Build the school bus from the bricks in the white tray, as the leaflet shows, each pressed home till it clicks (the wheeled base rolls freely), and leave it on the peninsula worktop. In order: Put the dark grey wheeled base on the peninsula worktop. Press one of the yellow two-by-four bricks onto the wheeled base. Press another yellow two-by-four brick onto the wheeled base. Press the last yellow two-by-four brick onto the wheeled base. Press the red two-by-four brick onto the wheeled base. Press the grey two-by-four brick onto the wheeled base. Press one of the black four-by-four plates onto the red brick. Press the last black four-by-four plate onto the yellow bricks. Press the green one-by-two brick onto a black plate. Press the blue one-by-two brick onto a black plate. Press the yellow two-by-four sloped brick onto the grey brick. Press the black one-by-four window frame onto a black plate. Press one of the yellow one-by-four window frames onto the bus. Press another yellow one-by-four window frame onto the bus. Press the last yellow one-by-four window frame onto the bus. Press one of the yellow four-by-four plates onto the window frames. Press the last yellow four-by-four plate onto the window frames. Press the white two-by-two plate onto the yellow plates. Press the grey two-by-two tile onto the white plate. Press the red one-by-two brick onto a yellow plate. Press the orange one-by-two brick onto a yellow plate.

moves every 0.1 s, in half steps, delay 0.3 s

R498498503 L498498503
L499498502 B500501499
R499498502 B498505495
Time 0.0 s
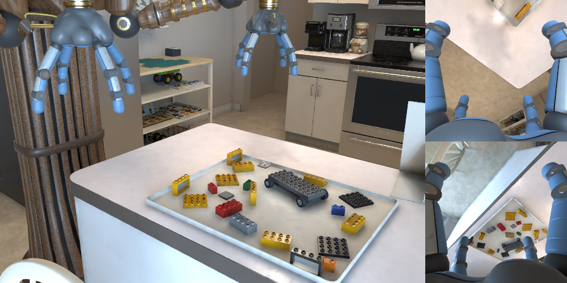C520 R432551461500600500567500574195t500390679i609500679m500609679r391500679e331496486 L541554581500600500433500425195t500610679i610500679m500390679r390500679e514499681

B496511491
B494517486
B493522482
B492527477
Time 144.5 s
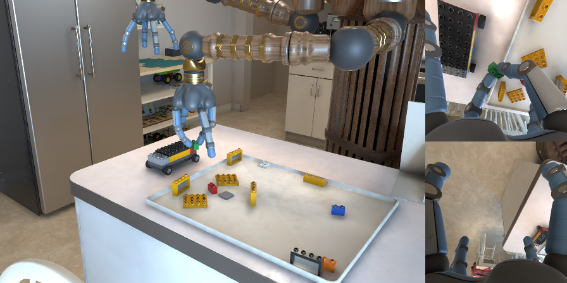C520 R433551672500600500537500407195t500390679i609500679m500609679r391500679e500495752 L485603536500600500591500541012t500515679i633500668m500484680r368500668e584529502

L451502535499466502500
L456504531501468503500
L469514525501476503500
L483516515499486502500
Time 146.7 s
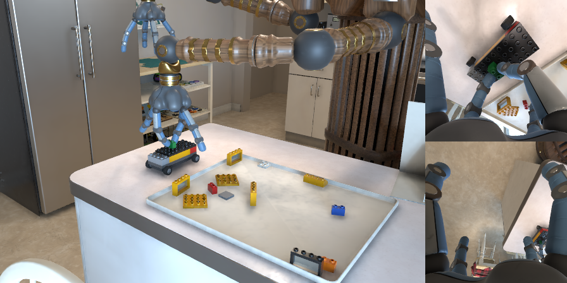C520 R433551672500600500537500407195t500390679i609500679m500609679r391500679e500495752 L465608549499600499563501578011t500515679i633500668m500485679r368500668e566532517

hold
hold
hold
hold
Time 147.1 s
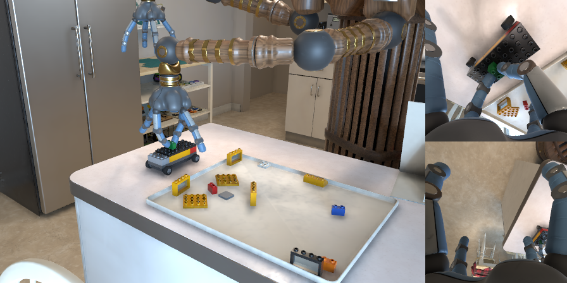C520 R433551672500600500537500407195t500390679i609500679m500609679r391500679e500495752 L465609549499600499563501578011t500515679i633500668m500485679r368500668e566532517

L504500501
hold
L503500499
hold
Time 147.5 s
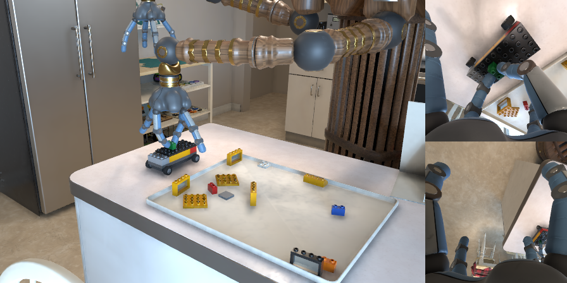C520 R433551672500600500537500407195t500390679i609500679m500609679r391500679e500495752 L465609549499600499563501578011t500515679i633500668m500485679r368500668e566532517

hold
L503496499
L503492499
hold
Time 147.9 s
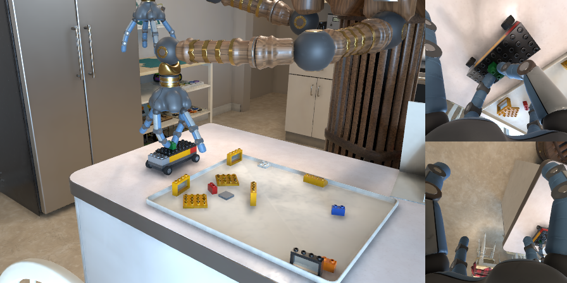C520 R433551672500600500537500407195t500390679i609500679m500609679r391500679e500495752 L465609549499600499563501578011t500515679i633500668m500485679r368500668e566532517

hold
hold
hold
hold
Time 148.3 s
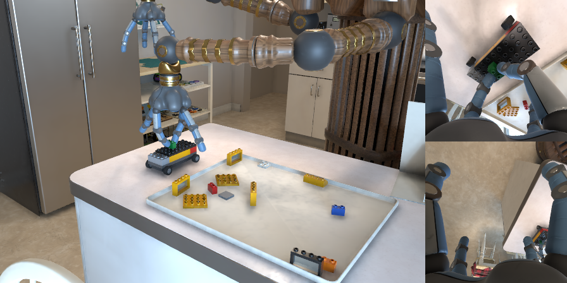C520 R433551672500600500537500407195t500390679i609500679m500609679r391500679e500495752 L465608549499600499563501578011t500516679i633500668m500485679r368500668e566532517

L503500499
hold
L504500501
L504502501
L503502499
L503502499
hold
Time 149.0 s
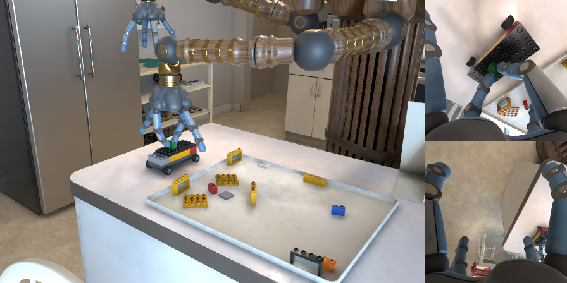C520 R433551672500600500537500407195t500390679i609500679m500609679r391500679e500495752 L465608549499600499563501578011t500516679i633500668m500485679r368500668e566532517

hold
hold
hold
hold
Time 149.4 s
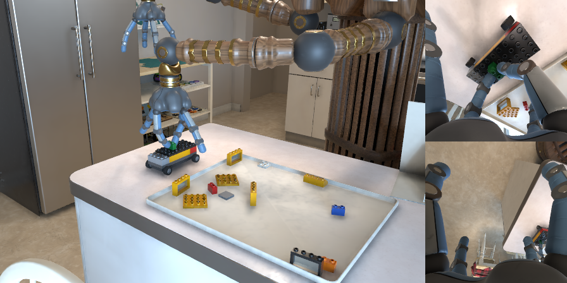C520 R433551672500600500537500407195t500390679i609500679m500609679r391500679e500495752 L465609549499600499563501578011t500516679i633500668m500485679r368500668e566533517

Lt500489494m501516491
L503500499499498502500t500479487i504500497m501529480r501500501
L503504499t500470479i501500499m500541467r505500503e494498506
L503510499t500470479i499500501m500541467r507500504
L502512501i498500502m499541467r507500504
L502514501i499500501r508500504
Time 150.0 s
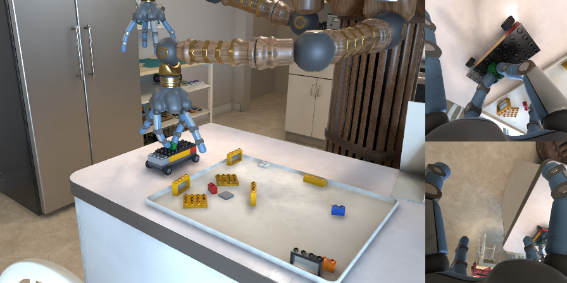C520 R433551672500600500537500407195t500390679i609500679m500609679r391500679e500495752 L465609549499600499562502578009t500514679i634500668m501485679r369500669e566533517

L503512499t500472480i498500501r507500504
Lr507500503
L503506499
L503502499i496500502r503500501
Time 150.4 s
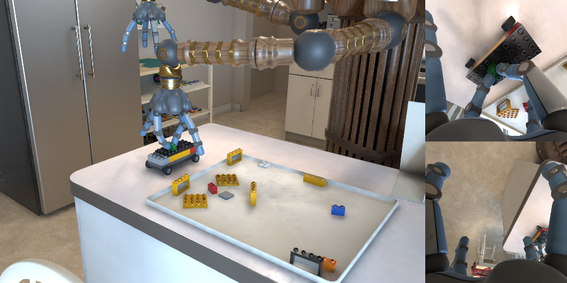C520 R433551672500600500537500407195t500390679i609500679m500609679r391500679e500495752 L465610550498600498562502578008t500513678i630500670m500485678r378500674e566532517

L503498499
L504496501i495500503
Li495500503
hold
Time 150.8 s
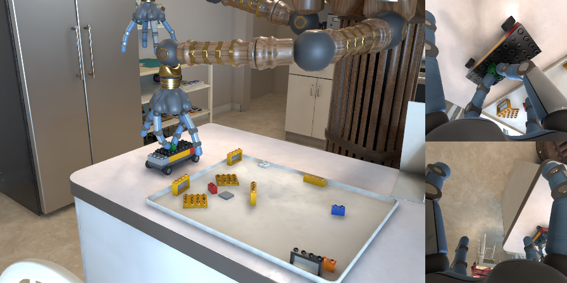C520 R433551672500600500537500407195t500390679i609500679m500609679r391500679e500495752 L465610549499600498562502578008t500513678i628500671m500485678r384500676e566532517

hold
hold
Lt500478486m499533477
Lt500492496m500512494
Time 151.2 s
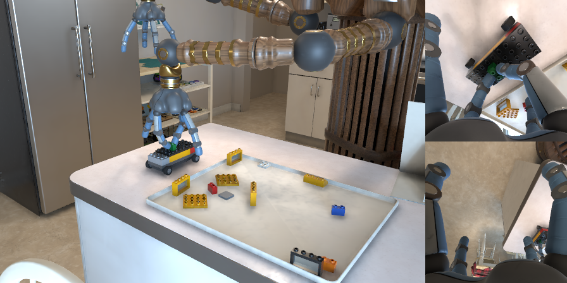C520 R433551672500600500537500407195t500390679i609500679m500609679r391500679e500495752 L466610550499600498562502578008t500513678i622500675m500485678r384500677e566532517

Lt500501500i501500500m500499500
hold
Lt500501499m500499499
Lt500502499i499500500m500499499
Lt500504499i503500498m500496499r495500497
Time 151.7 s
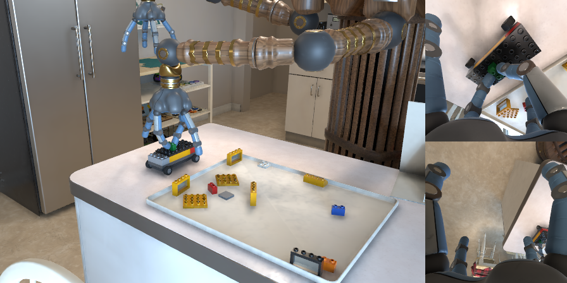C520 R433551672500600500537500407195t500390679i609500679m500609679r391500679e500495752 L465610550499600499562502578010t500514679i621500675m500485679r384500677e566532517

Lt500505500i509500494m500496500r485500492
Lt500503501i512500492r483500490
Li512500491r480500487
Li513500490r485500489
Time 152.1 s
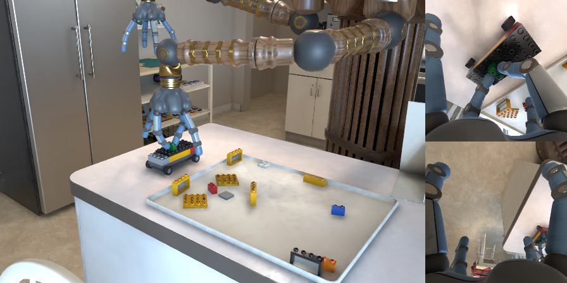C520 R433551672500600500537500407195t500390679i609500679m500609679r391500679e500495752 L465610550499600499562502578017t500518678i622500675m500482678r383500676e566532517

Li512500491r489500492
hold
Li504500496r497500498
hold
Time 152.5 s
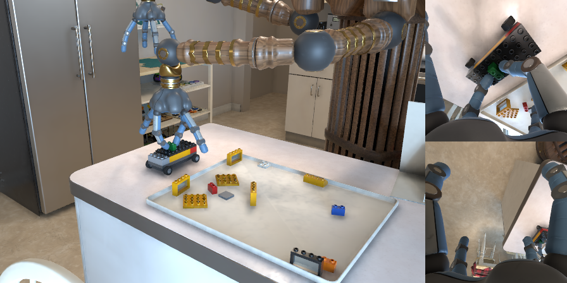C520 R433551672500600500537500407195t500390679i609500679m500609679r391500679e500495752 L466610550499600499562502578023t500521679i637500665m500479679r360500662e566532517

L503494499
L503474499
L508454495500502500500t500503500m500497500
L536454478500510500500t500509500m500492500e521476478
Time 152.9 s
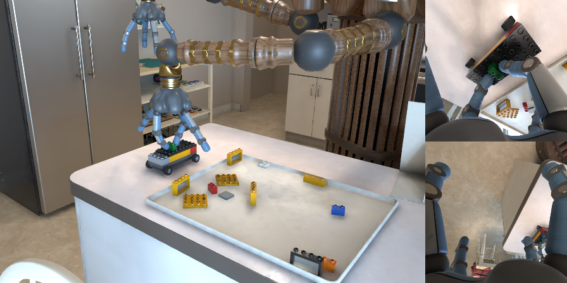C520 R433551672500600500537500407195t500390679i609500679m500609679r391500679e500495752 L465610550499600499562502578023t500521679i645500658m500479679r354500657e566532517

L566466457500518500500t500509500m500491500e551484454
L586482441501524498500e570492443
L594494437501526498500e578498443
L594502437501526498500e583504446
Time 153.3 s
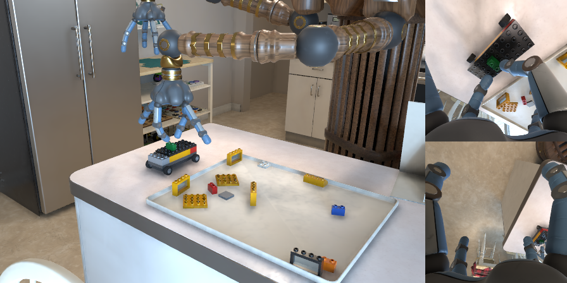C520 R433551672500600500537500407195t500390679i609500679m500609679r391500679e500495752 L467604549498600498564502577026t500523679i646500657m500477679r354500658e569528514

L593500438501526498500e584506452
L594500440501524498500e589506455
L594502440501524498500e590504461
L594502440502526497500e586500467
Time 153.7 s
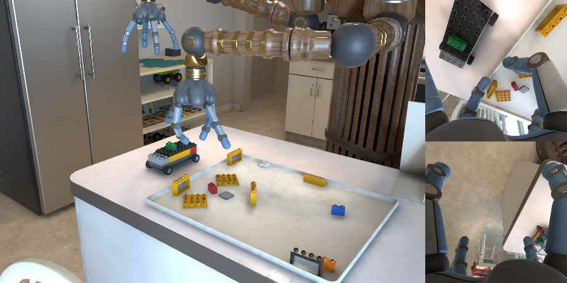C520 R433551672500600500537500407195t500390679i609500679m500609679r391500679e500496752 L487601535498600499578503562042t500530679i646500657m500469679r354500658e587527500

L594500440501526496500
L591500440499526497500
L591500440501524498500
L591500440501524498500e588500486
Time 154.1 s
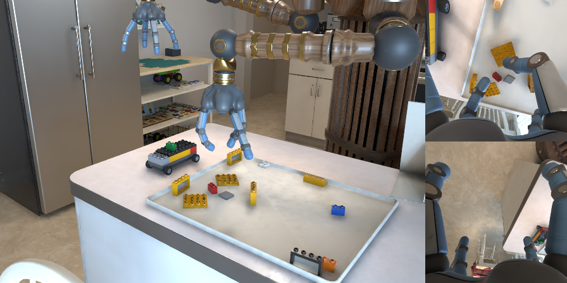C520 R433551672500600500537500407195t500390679i609500679m500609679r391500679e500495752 L505601523498600499588502548042t500530679i646500657m500469679r354500658e609527490

L593500441499526497500e588494490
L593500441498526499500e587494495
L591500440498524499500
L591500440499524497500
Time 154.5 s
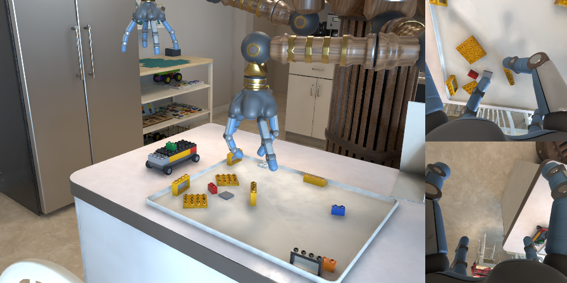C520 R433551672500600500537500407195t500390679i609500679m500609679r391500679e500495752 L525601509498600500595501530042t500530679i646500657m500469679r354500658e631527485

L592500443501524498500
L592500443501526498500e582494510
L593498441499526497500
L590498442498524499500
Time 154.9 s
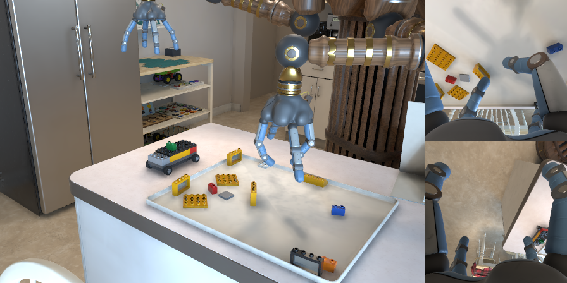C520 R433551672500600500537500407195t500390679i609500679m500609679r391500679e500495751 L548602494499600500600501507042t500530679i646500657m500469679r354500658e653527485

L585504446498524499500
L568518458498518499500e548504514
L546532473499512497500
L523538486
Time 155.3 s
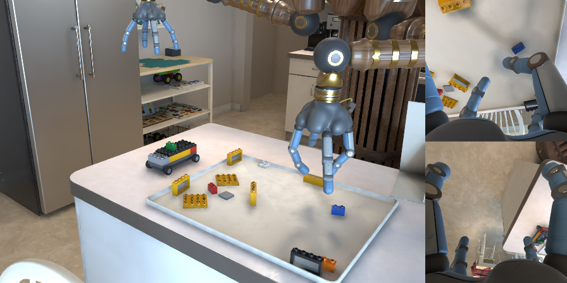C520 R433551672500600500537500407195t500390679i609500679m500609679r391500679e500495751 L568602481499600500599501488042t500530679i646500657m500469679r354500658e673527489

L507538497498502499500
L501522503
hold
L502498504
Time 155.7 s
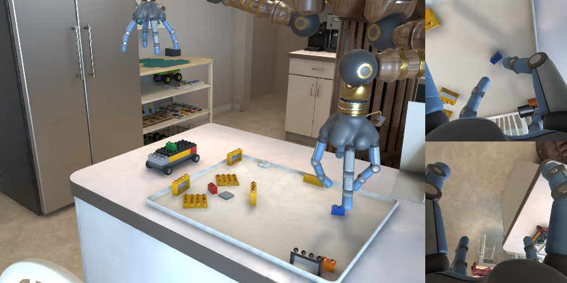C520 R433551672500600500537500407195t500390679i609500679m500609679r391500679e500496751 L579608474500600501597500477042t500530679i646500657m500469679r354500658e682530491

hold
hold
hold
hold
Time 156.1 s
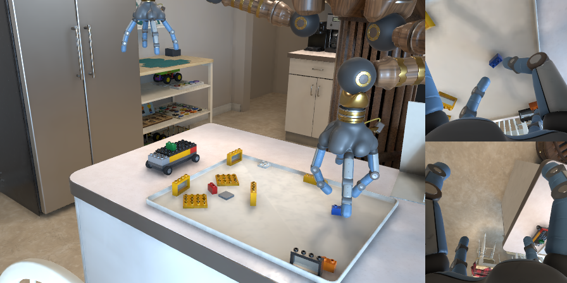C520 R433551672500600500537500407195t500390679i609500679m500609679r391500679e500496751 L579612473500600500597500477042t500530679i646500657m500469679r354500658e682531491

L499496504
L499496504
hold
L501498503
hold
L501508503
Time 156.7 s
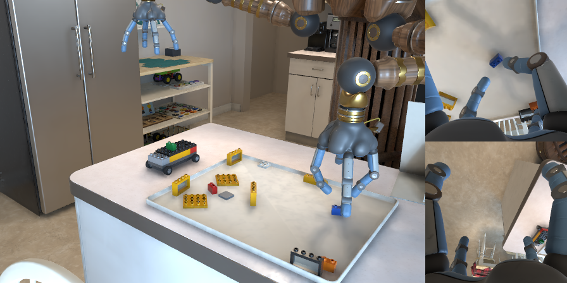C520 R433551672500600500537500407195t500390679i609500679m500609679r391500679e500496751 L579611474500600500597500477042t500530679i646500657m500469679r354500658e682531491

L501524503
L501536503
L501538503
L502534504
L502526504
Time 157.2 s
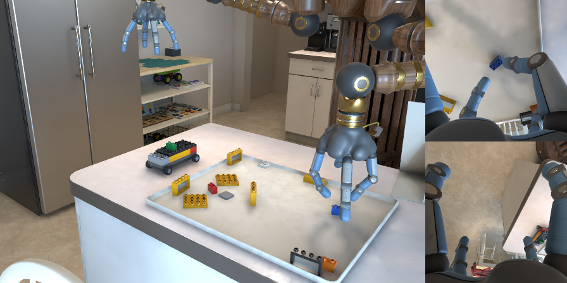C520 R433551672500600500537500407195t500390679i609500679m500609679r391500679e500496751 L579615474500600500597500477042t500530679i646500657m500469679r354500658e681533491

L502514501
L501504503
hold
L501498503
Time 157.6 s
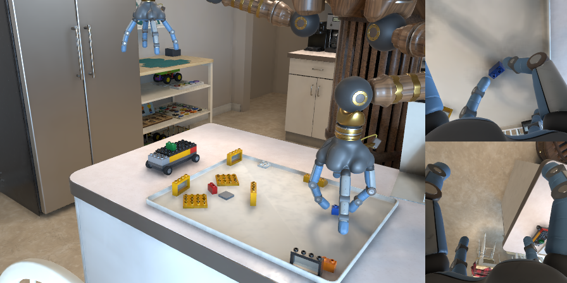C520 R433551672500600500537500407195t500390679i609500679m500609679r391500679e500496751 L579623474500600500597500477042t500530679i646500657m500469679r354500658e681538492

Lt500494500m500505500
Lt500488500m500511500
Lt500496500m500503500
Lt500496498i498500502m500506498r502500502
Li496500504r505500504
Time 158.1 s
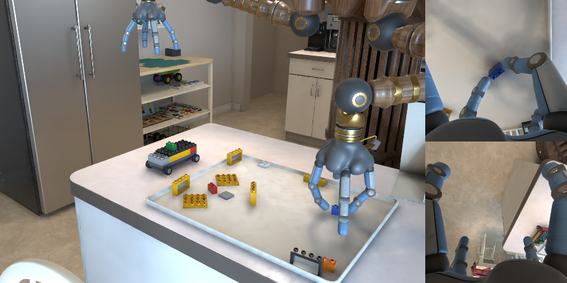C520 R433551672500600500537500407195t500390679i609500679m500609679r391500679e500496751 L579623474500600500597500477041t500530679i646500657m500469679r354500658e681539492

Lt500496498i495500504m500506498r506500505
Li493500506
Li493500506r506500505
Li494500505r506500504
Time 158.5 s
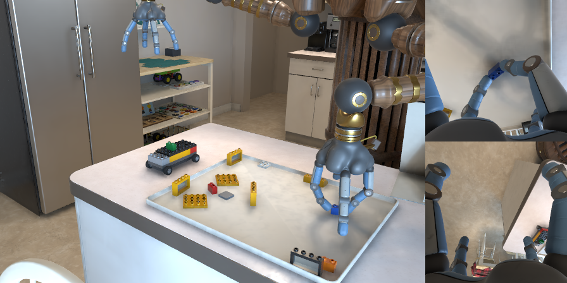C520 R433551672500600500537500407195t500390679i609500679m500609679r391500679e500496751 L579623474500600500597500477029t500523679i645500658m500475679r355500659e681539492

Li494500504r504500503
Li497500502r502500501
L502488504t500497499i497500501r503500502e497492498
L502470504e493478496
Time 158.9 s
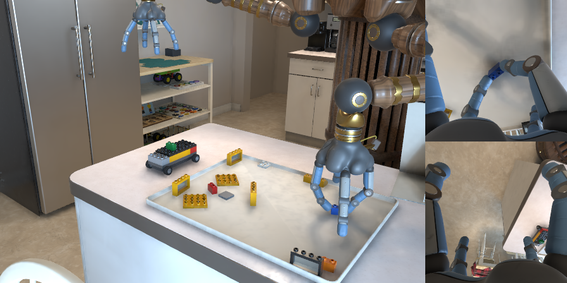C520 R433551672500600500537500407195t500390679i609500679m500609679r391500679e500496751 L579623474500600500597500477028t500523679i637500665m500475679r362500665e681539492

L502444501e498468496
L502418501e499460497
Re497500493 L495408508500502500500e490452493
Re497502493 L478412519502504501500e475452491
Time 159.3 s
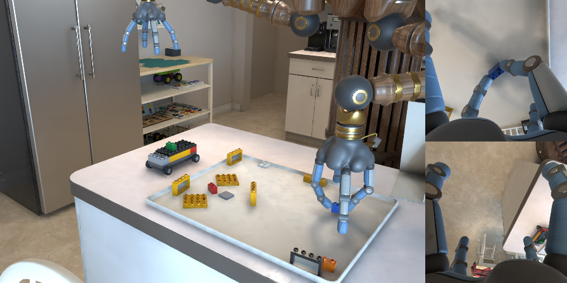C520 R433551672500600500537500407195t500390679i609500679m500609679r391500679e500496751 L579622474500600500597500477028t500523679i632500668m500476679r367500667e681536491

L456436538502506501500
L433468555500508500500
L421494566501510498500
L416500570500510500500e413500479
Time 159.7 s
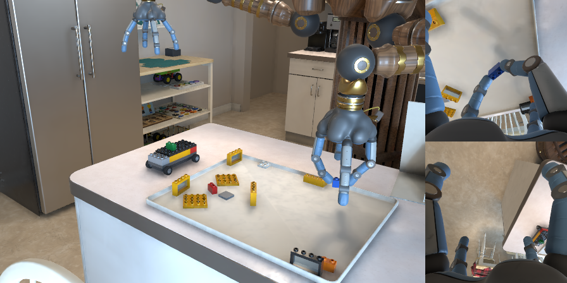C520 R433551672500600500537500407195t500390679i609500679m500609679r391500679e500496751 L578605475500600500597500476028t500523679i631500668m500476679r368500668e680526491

L418500568500510500500e411500483
L419498569500510500500e406500487
L421500570501508503500e406506491
L420498567501510503500e405506496
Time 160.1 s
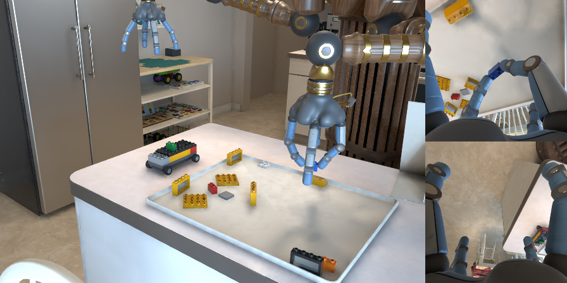C520 R433551672500600500537500407195t500390679i609500679m500609679r391500679e500495751 L562599487500600500595500470028t500523679i631500668m500476679r368500668e665525487

L420498567501510503500e403506499
L420502567502510501500e401506505
Re497512491 L418500568501510503500e399502508
L420500567499510502500
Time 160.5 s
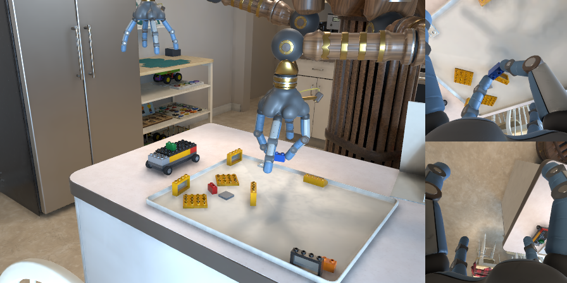C520 R433550672500600500537500407195t500390679i609500679m500609679r391500679e500495751 L544599502500600500593500463028t500523679i631500668m500476679r368500668e645525485

L420496567499510502500
L420500567502510501500e402506522
L420498567501510503500
L420500567499510502500
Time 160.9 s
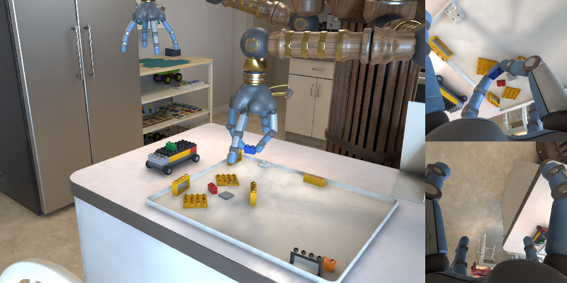C520 R433551672500600500537500407195t500390679i609500679m500609679r391500679e500496751 L524599518500600500589500455028t500523679i631500668m500476679r368500668e624525487

L422502569499510502500e402508537
L420498567501510503500e406504542
L421498566501508503500e409504548
L421500566501508503500e409508553
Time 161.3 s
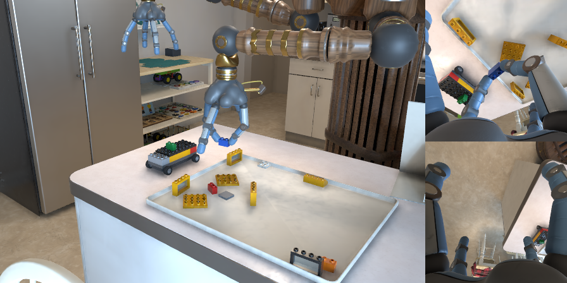C520 R433551672500600500537500407195t500390679i609500679m500609679r391500679e500495752 L505599533500600500586500449028t500523679i631500668m500476679r368500668e603526493

L423500564501510503500e412506558
L426500562501510503500e417506558
L441506550499508502500e436508551
L463516531
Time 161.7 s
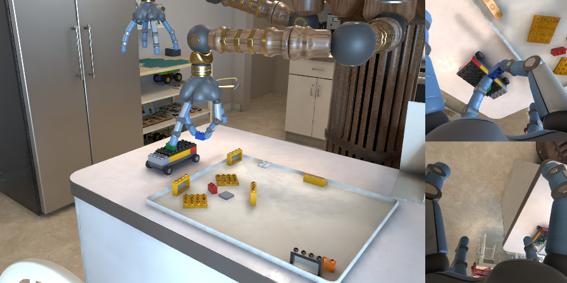C520 R433551672500600500537500407195t500390679i609500679m500609679r391500679e500496752 L487600548499600501582501443028t500523679i631500668m500476679r368500668e583526503

L483516515501502503500
hold
L504500498
hold
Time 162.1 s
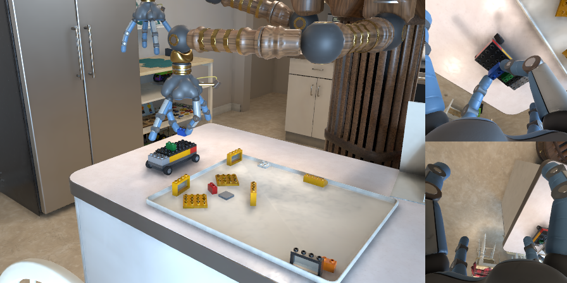C520 R433551672500600500537500407195t500390679i609500679m500609679r391500679e500496752 L473602559500600501579501438028t500523679i631500668m500476679r368500668e569527513

hold
hold
hold
hold
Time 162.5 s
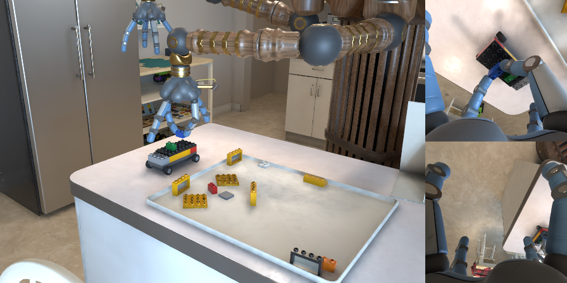C520 R433551672500600500537500407195t500390679i609500679m500609679r391500679e500496752 L473603559499600501578502438028t500523679i631500668m500476679r368500668e569528514

L505498496
hold
hold
hold
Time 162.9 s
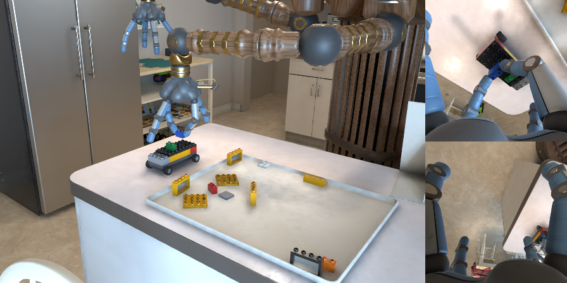C520 R433551672500600500537500407195t500390679i609500679m500609679r391500679e500496752 L473603559498600501578502438028t500523679i631500668m500476679r368500668e569528514

L504510501
L506522499
L504524498
L503518499
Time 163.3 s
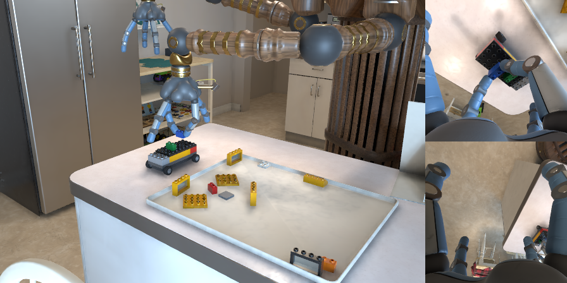C520 R433551672500600500537500407195t500390679i609500679m500609679r391500679e500496752 L473603559498600501578502438028t500523679i631500668m500476679r368500668e569528513

L504512501
L503506499
L503502499
hold
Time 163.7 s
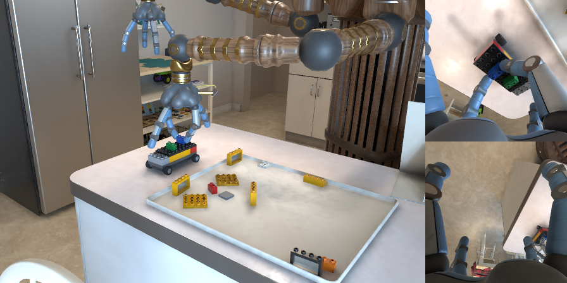C520 R433551672500600500537500407195t500390679i609500679m500609679r391500679e500496752 L473608559499600501578502438028t500523679i631500668m500476679r368500668e569531513

L503500499
hold
L503500499
L503500499
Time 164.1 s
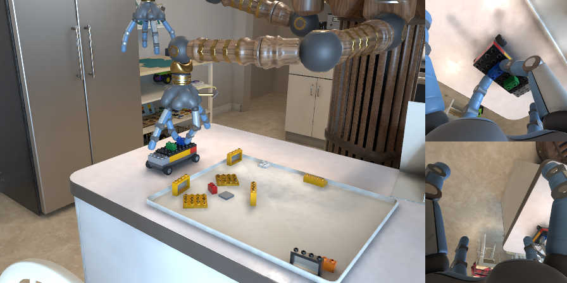C520 R433551672500600500537500407195t500390679i609500679m500609679r391500679e500496752 L473609559498600501578502438028t500523679i631500668m500476679r368500668e569532513

hold
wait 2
Lt500490495i501500500m500515492
Lt500480489i499500501m500529482r502500501
Lt500471481i496500503m500541470r505500503
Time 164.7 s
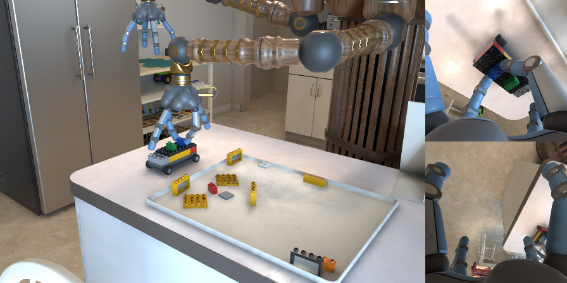C520 R433551672500600500537500407195t500390679i609500679m500609679r391500679e500496752 L473609559498600501578502438028t500523679i631500668m500476679r368500668e569532513

Lt500471481i492500505r508500505
L503502499i492500505r508500505
L503506499i491500505m499540471r508500504
L503510499i492500504
